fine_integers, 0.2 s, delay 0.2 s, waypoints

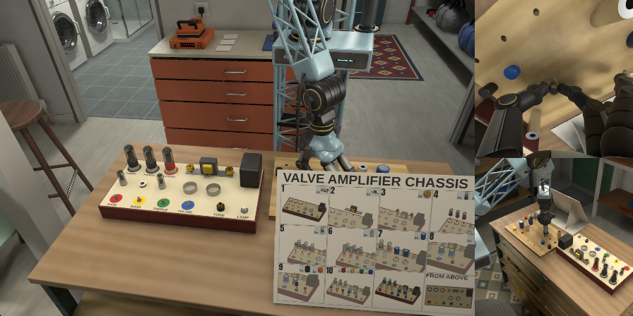R 618 120 57, 3 6 -100, 43 90 7, 13, tips 0 -20 175, 30 113 166, 0 17 177, -30 113 166. Base. Camera 1363 160 708, -74 -29 -61, -33 94 -5
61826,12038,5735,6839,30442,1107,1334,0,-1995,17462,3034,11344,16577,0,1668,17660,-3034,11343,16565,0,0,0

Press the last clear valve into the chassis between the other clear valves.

61887,11788,8553,6939,30470,1035,0,0,966,15984,3034,10011,17405,0,-2602,15105,-3034,10014,17390,9,0,8
